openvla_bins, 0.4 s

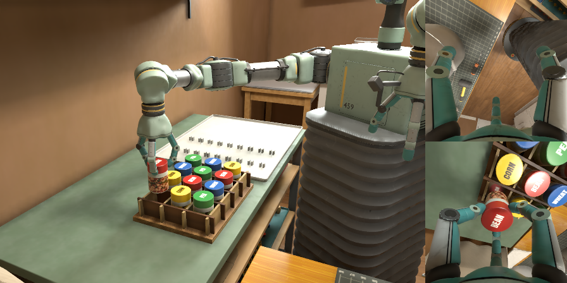R -154 65 992, 0 93 37, 84 20 -51, 48, tips 0 -29 145, 28 17 146, -30 18 146. L 399 -5 727, 0 93 38, -53 -32 79, 142, tips 0 82 147, 71 -41 147, -71 -41 147. Base. Camera 594, 0 -93 -37

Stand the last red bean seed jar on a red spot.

127 162 143 128 128 128 60 128 128 128 128 128 128 128 128 128 128 128 128 128 128 128 255 128 128 128 128 128 128 128 128 128 128 128 128
